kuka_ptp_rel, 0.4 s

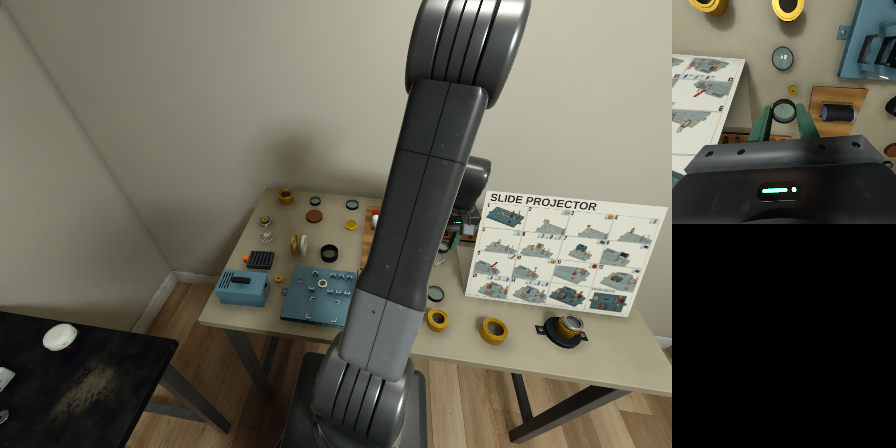R joints 14 38 96 0 46 -24, 482 -176 149, 1 0 -100, -17 99 0, 34. Torso joints 526. Base. Camera -88 13 751, 70 12 -70, 17 -99 0

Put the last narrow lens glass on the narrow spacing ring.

PTP_REL {A1 11.96, A2 0.53, A3 -2.67, A4 0.11, A5 2.10, A6 -12.04}
GRIP(0.4)
